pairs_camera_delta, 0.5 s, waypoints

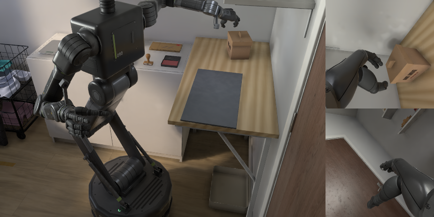R -203 29 960, 95 7 -30, -30 22 -93, 96, tips 15 -12 123, 21 106 124, 4 106 125, -13 107 122, -28 104 102. L 392 -489 1835, 17 25 95, -98 14 14, 46, tips 15 -16 124, 24 -77 125, 7 -77 125, -10 -40 66, -21 -39 59. Base. Camera 928, -1 -80 -60

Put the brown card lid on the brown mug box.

R: position x=+0 y=+0 z=+0 rotation rx=+0.1 ry=+0.0 rz=+0.0 | L: position x=-10 y=+0 z=-7 rotation rx=-0.1 ry=-0.3 rz=+0.2 grip=-1 thumb thumb_x=+0 thumb_y=+0 thumb_z=+0 index index_x=+1 index_y=+0 index_z=+0 middle middle_x=+0 middle_y=+0 middle_z=+0 ring ring_x=+0 ring_y=+0 ring_z=+0 little little_x=+0 little_y=+0 little_z=+0
